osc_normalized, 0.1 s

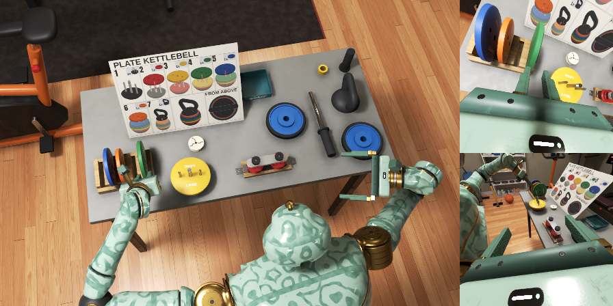R 343 -219 268, 43 85 -29, 90 -37 24, 110. L 570 332 143, 66 -16 -73, -10 -99 13, 24. Base. Camera 13 229 1462, 38 -12 -92, -31 -95 0

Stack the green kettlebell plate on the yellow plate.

[0.000, 0.000, 0.000, 0.000, 0.000, 0.000, -1.00, 0.030, 0.011, 0.005, 0.052, -0.034, -0.001, 0.56, 0.000, 0.000, 0.000]
